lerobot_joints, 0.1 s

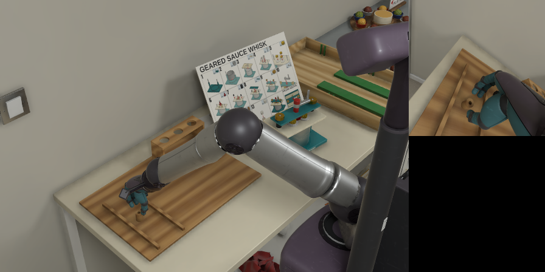R joints -46 52 -26 90 -13 11 52, 610 239 70, 0 0 -100, 100 -9 0, 34, tips 15 23 124, 23 71 125, 6 72 125, -10 40 66, -22 39 59. Torso joints 719. Base. Camera -365 906 1248, 57 -55 -62, -70 -71 -1
{"j1.pos": -46.1, "j2.pos": 52.4, "j3.pos": -25.9, "j4.pos": 90.2, "j5.pos": -12.7, "j6.pos": 11.0, "j7.pos": 51.8, "grip.pos": 35, "thumb_x.pos": 15.1, "thumb_y.pos": 22.6, "thumb_z.pos": 124.1, "index_x.pos": 23.4, "index_y.pos": 70.9, "index_z.pos": 125.3, "middle_x.pos": 6.5, "middle_y.pos": 71.5, "middle_z.pos": 125.1, "ring_x.pos": -9.7, "ring_y.pos": 40.1, "ring_z.pos": 66.1, "little_x.pos": -21.6, "little_y.pos": 39.1, "little_z.pos": 59.2, "t1.pos": 719.5, "forward.pos": 0.0, "left.pos": 0.0, "turn_left.pos": 0.0}

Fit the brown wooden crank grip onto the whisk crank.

{"j1.pos": -45.8, "j2.pos": 53.6, "j3.pos": -25.8, "j4.pos": 89.6, "j5.pos": -12.6, "j6.pos": 10.4, "j7.pos": 52.0, "grip.pos": 35, "thumb_x.pos": 15.2, "thumb_y.pos": 22.4, "thumb_z.pos": 124.1, "index_x.pos": 23.5, "index_y.pos": 71.1, "index_z.pos": 125.3, "middle_x.pos": 6.4, "middle_y.pos": 71.9, "middle_z.pos": 125.1, "ring_x.pos": -9.8, "ring_y.pos": 39.4, "ring_z.pos": 66.3, "little_x.pos": -21.3, "little_y.pos": 39.1, "little_z.pos": 59.1, "t1.pos": 719.4, "forward.pos": 0.0, "left.pos": 0.0, "turn_left.pos": 0.0}
